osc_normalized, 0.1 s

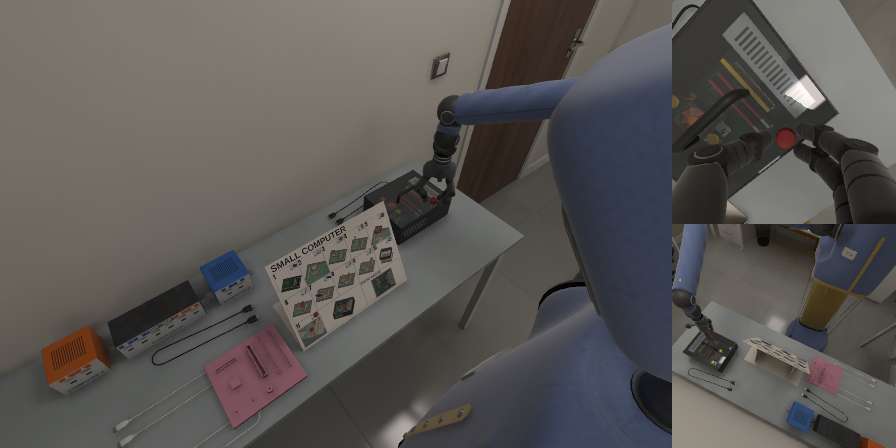R 658 -694 122, 0 -1 -100, -75 -66 1, 27, tips 0 -26 177, 15 24 178, -15 24 178. Base. Camera 135 196 1065, 52 -42 -74, -65 -76 -3

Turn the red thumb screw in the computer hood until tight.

[0.000, 0.005, -0.001, -0.001, 0.004, 0.289, 0.64, 0.000, 0.000, 0.000, 0.000, 0.000, 0.000, 0.000, 0.000, 0.000, 0.000, 0.000, 0.000]
